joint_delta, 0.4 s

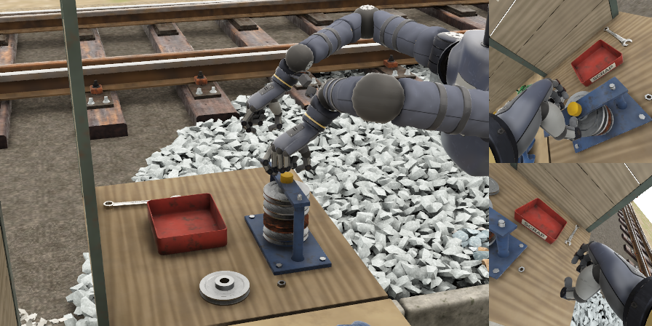R joints 98 65 -104 113 65 -55 46, 548 -272 183, 0 0 -100, 98 19 0, 19, tips 17 23 106, 17 71 108, 7 44 74, -10 40 66, -21 39 60. L joints 105 13 -109 106 64 -81 109, 513 -10 184, 0 1 -100, -98 -19 0, 27, tips 16 -18 107, 16 -76 108, 6 -44 74, -10 -40 66, -21 -39 60. Torso joints 718. Base. Camera 714 1505 929, -6 -90 -42, -100 7 -1

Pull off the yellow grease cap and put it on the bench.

R517510514492535484466501t500499501i500501500m500500500r500500500l500499500 L480496489497476508511499t500500500i500500500m500500500r500500500l500500500 B500500500
